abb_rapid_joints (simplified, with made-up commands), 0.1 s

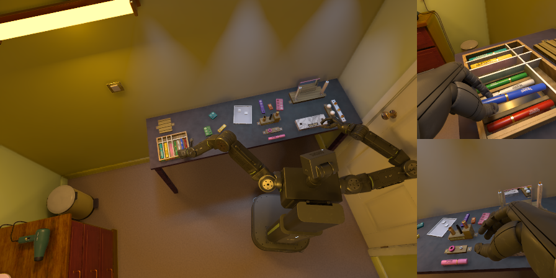R joints 102 79 -90 132 89 -35 78, 450 -139 267, 0 82 -58, 100 0 0, 14, tips 13 26 104, 20 52 105, 5 52 106, -9 33 56, -18 33 50. L joints -53 137 -49 85 160 12 90, 348 751 48, 50 14 -85, 31 -95 3, 3, tips 14 -27 104, 13 -49 106, 6 -37 56, -8 -35 50, -18 -34 45. Torso joints 622. Base. Camera -332 388 1586, 45 11 -89, 7 -99 -8
T_ROB_R: MoveAbsJ [102.0,78.8,-90.3,131.9,89.1,-34.8,78.3], v10, fine, tool0;
T_ROB_R: g_MoveTo 13.5;
T_ROB_R: Set_thumb [12.9,26.2,104.4];
T_ROB_R: Set_index [19.9,52.2,105.2];
T_ROB_R: Set_middle [5.3,52.4,105.8];
T_ROB_R: Set_ring [-8.5,33.4,55.5];
T_ROB_R: Set_little [-18.3,33.3,49.8];
T_ROB_L: MoveAbsJ [-53.0,137.1,-48.7,84.9,159.6,12.2,89.6], v10, fine, tool0;
T_ROB_L: g_MoveTo 3.0;
T_ROB_L: Set_thumb [13.6,-27.5,104.4];
T_ROB_L: Set_index [13.5,-48.9,106.0];
T_ROB_L: Set_middle [5.6,-37.3,56.3];
T_ROB_L: Set_ring [-8.2,-34.5,50.4];
T_ROB_L: Set_little [-18.4,-34.1,45.1];
Set_torso [621.5];
Set_base [0.0,0.0,0.0];

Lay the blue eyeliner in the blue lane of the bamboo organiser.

T_ROB_R: g_MoveTo 14.0;
T_ROB_R: Set_thumb [12.9,26.3,104.4];
T_ROB_R: Set_index [19.8,52.5,105.3];
T_ROB_R: Set_ring [-8.5,33.3,55.5];
T_ROB_R: Set_little [-18.1,33.3,49.9];
T_ROB_L: MoveAbsJ [-53.6,134.8,-46.2,81.8,158.0,8.4,89.1], v150, fine, tool0;
T_ROB_L: g_MoveTo 0.0;
T_ROB_L: Set_thumb [13.8,-34.2,102.6];
T_ROB_L: Set_index [14.5,-42.0,104.0];
T_ROB_L: Set_middle [5.6,-37.3,56.4];
T_ROB_L: Set_ring [-8.2,-34.5,50.5];
T_ROB_L: Set_little [-18.2,-34.0,44.7];
Set_base [0.0,-0.1,0.0];
